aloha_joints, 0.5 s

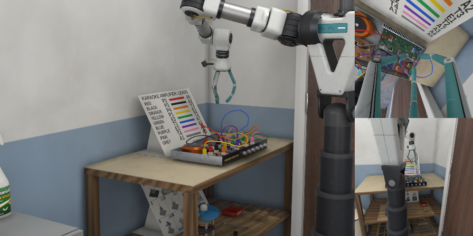R joints 112 36 93 115 -95 -57 14, -37 -650 1071, -12 -16 -98, -95 -25 16, 43, tips 0 -28 200, 24 14 200, -24 14 200. Torso joints 496. Base. Camera 1673 1066 1345, -64 -76 -15, -76 64 0
[1.953, 0.621, 1.632, 2.008, -1.651, -0.997, 0.247, 0.25, 0.000, -0.028, 0.200, 0.024, 0.014, 0.200, -0.024, 0.014, 0.200, 0.496, 0.000, 0.000, 0.000]

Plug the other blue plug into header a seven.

[1.977, 0.548, 1.523, 2.069, -1.720, -1.078, 0.254, 0.32, 0.000, -0.034, 0.200, 0.029, 0.017, 0.200, -0.029, 0.017, 0.200, 0.496, 0.000, 0.000, 0.000]
